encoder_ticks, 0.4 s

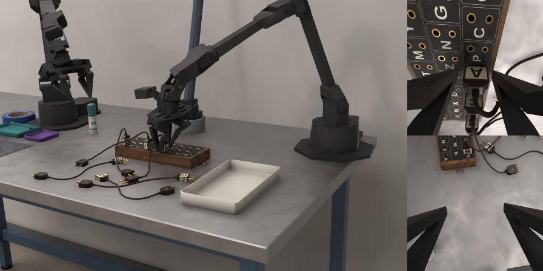R joints 43 -23 131 19 48 135, 254 -226 1003, 14 46 -88, 97 -23 4, 66. L joints 54 21 98 16 49 -53, 300 64 894, -4 -30 -95, 99 -14 0, 39. Camera 1494 711 1316, -88 -39 -28, -40 92 -3
2532,1789,3543,2264,2590,3589,66,2666,2290,3164,2229,2607,1445,39

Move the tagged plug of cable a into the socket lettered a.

2532,1789,3543,2264,2590,3589,66,2649,2225,3160,2219,2675,1447,39
